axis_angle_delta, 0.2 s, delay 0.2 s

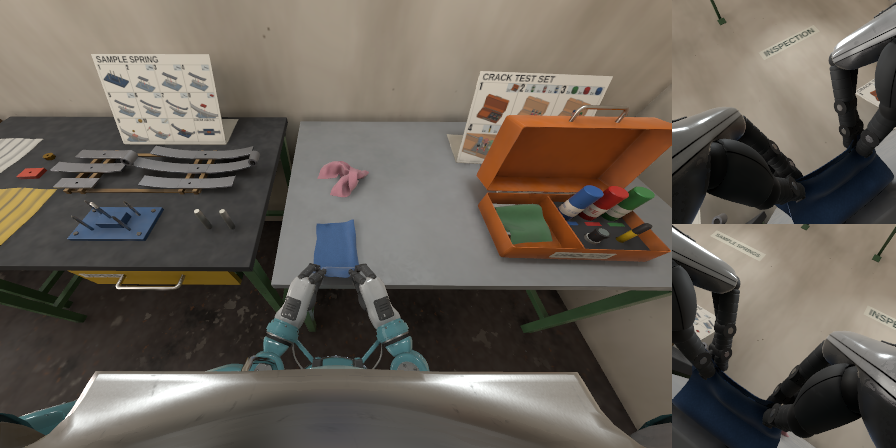R 346 -44 884, 76 35 -54, 54 11 83, 0, tips 15 37 125, 20 49 125, 3 47 126. L 346 38 884, 77 -35 -54, -54 10 -84, 0, tips 15 -39 126, 21 -50 126, 5 -49 126. Base. Head 0 54. Camera 126 0 1399, 58 0 -81, 0 -100 0

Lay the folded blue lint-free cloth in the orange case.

right position: 3.2 0.1 5.0; rotation: 0.05 1.00 0.00 8.9; thumb: 0.3 2.5 -1.0; index: 0.0 -1.6 -0.7; middle: 0.1 -0.7 -0.4
left position: 3.1 0.2 4.8; rotation: -0.05 1.00 0.00 9.4; thumb: 0.2 -2.5 -1.0; index: -0.2 1.5 -0.6; middle: 0.0 0.9 -0.5
base: 0.0 0.0 0.0
